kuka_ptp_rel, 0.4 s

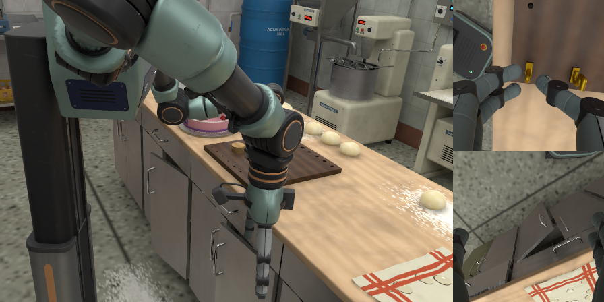R joints -28 119 130 -88 51 137, 360 -359 266, 0 0 -100, 0 100 0, 126, tips 0 -75 146, 12 74 147, -12 74 147. L joints 8 21 97 18 -110 -147, 429 364 102, -11 6 -99, 85 52 -6, 15, tips 0 16 146, 12 -15 146, -12 -15 147. Torso joints 928. Base. Camera 274 -943 727, 3 91 -41, 100 -1 6

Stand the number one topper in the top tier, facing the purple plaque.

R: PTP_REL {A1 0.05, A2 -0.06, A3 0.07, A4 -0.08, A5 0.06, A6 0.07}
L: PTP_REL {A1 3.09, A2 1.83, A3 -5.80, A4 8.99, A5 -0.76, A6 -3.22}
L: GRIP(14.7)
